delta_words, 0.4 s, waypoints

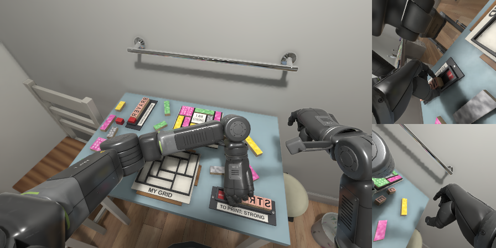R 294 399 311, 6 94 33, 8 -33 94, 34, tips 14 13 124, 15 80 125, 7 44 74, -10 40 66, -21 39 60. L 145 557 196, 31 95 -9, 25 1 97, 17, tips 15 -25 124, 16 -70 125, 6 -45 63, -10 -43 56, -22 -42 51. Base. Camera 589, -1 75 66, 100 2 0

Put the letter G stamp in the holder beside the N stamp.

R right 0 close 1i500500500m500500500r500500500l500500500 L left 1 up 8 open 16t500512500i500489500m500501510r500502508l501502506 B500500500
